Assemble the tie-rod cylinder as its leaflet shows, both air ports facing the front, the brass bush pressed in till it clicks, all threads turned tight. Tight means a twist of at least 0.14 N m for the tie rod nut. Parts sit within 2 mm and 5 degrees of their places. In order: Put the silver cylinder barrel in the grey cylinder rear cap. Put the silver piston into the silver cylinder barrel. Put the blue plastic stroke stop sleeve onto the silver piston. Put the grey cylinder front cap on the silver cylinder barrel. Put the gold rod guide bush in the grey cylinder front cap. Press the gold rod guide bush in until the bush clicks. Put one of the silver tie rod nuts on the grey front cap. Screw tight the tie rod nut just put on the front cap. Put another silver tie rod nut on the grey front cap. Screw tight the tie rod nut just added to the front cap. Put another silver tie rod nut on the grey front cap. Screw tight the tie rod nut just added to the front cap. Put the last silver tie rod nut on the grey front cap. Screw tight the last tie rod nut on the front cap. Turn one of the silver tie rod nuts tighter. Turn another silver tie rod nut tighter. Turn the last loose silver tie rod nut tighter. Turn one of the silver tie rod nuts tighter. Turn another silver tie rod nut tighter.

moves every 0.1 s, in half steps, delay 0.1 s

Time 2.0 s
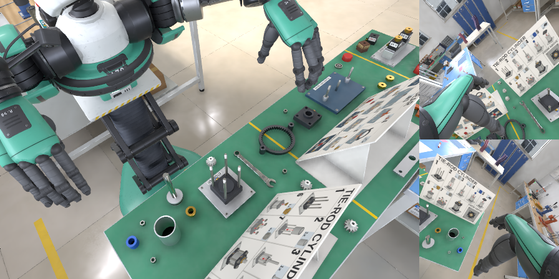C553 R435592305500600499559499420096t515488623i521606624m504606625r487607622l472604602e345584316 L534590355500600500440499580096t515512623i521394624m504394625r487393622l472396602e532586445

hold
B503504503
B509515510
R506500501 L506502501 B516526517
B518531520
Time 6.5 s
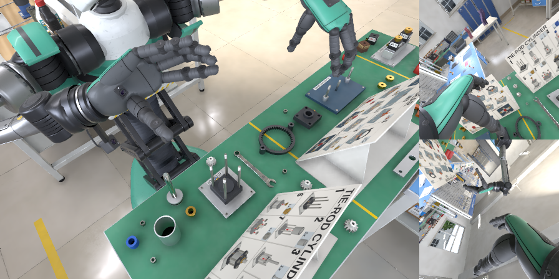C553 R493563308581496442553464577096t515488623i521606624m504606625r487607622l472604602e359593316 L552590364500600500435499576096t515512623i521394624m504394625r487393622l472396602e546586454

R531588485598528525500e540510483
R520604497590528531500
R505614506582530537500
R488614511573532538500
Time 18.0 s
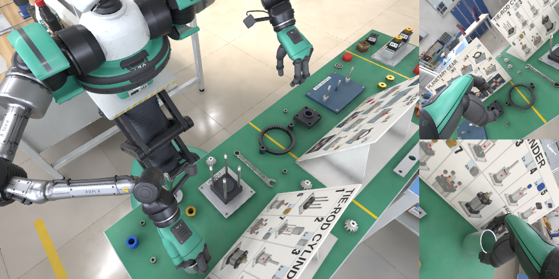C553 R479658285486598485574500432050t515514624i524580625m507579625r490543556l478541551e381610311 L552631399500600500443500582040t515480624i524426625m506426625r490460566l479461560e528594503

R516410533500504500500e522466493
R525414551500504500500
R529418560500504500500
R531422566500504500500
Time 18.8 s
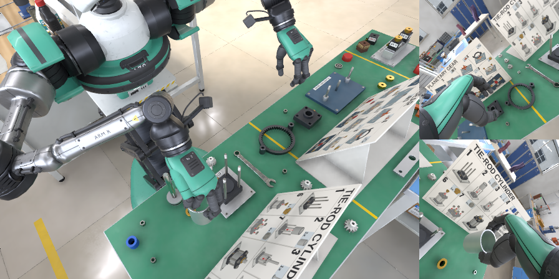C553 R491625311485598485569500427050t515514624i524580625m507579625r490543556l478541551e401597311 L552631399500600500443500582040t515480624i524426625m506426625r490460566l479461560e528594503

R541454586500506500500e577466520
R542460588500506500500e574448527
R537478577500506500500e557440527
R524506557500506500500e537464520
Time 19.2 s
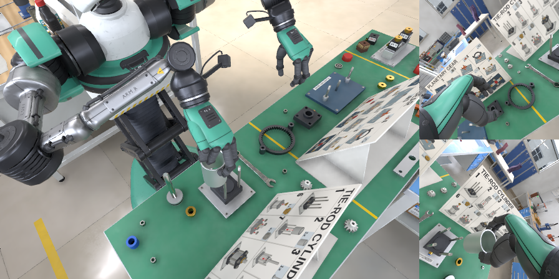C553 R499617328484598486566500425050t515514624i524580625m507579625r490543556l478541551e416587316 L552631399500600500443500582040t515480624i524426625m506426625r490460566l479461560e528594503

R512526531e523496511
R504530512e510510503
R500522500
R499508498
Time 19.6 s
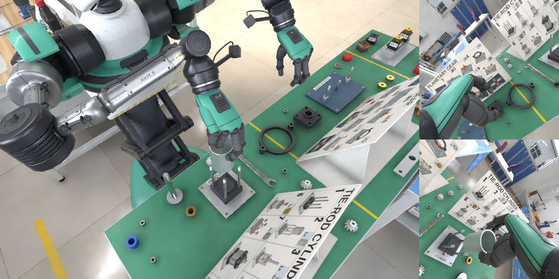C553 R502623334484598487564500423050t515514624i524580625m507579625r490543556l478541551e419588317 L552631399500600500443500582040t515480624i524426625m506426625r490460566l479461560e528594503

hold
hold
hold
hold
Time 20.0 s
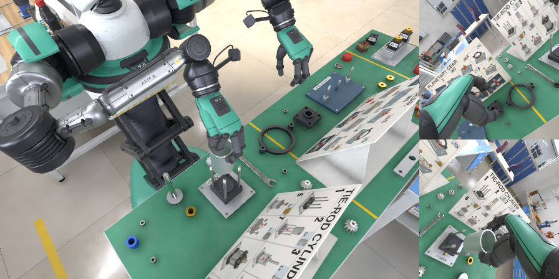C553 R501623334484598487564500423050t515514624i524580625m507579625r490543556l478541551e419588317 L552631399500600500443500582040t515480624i524426625m506426625r490460566l479461560e528594503

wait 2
R508514507
R513532511
R509556509
R502572503
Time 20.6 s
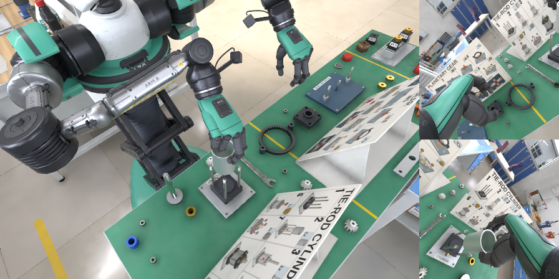C553 R503630335484598487564500423050t515514624i524580625m507579625r490543556l478541551e420591317 L552631399500600500443500582040t515480624i524426625m506426625r490460566l479461560e528593503

R498580501
R498580501e499530498
R500576500
R500566500
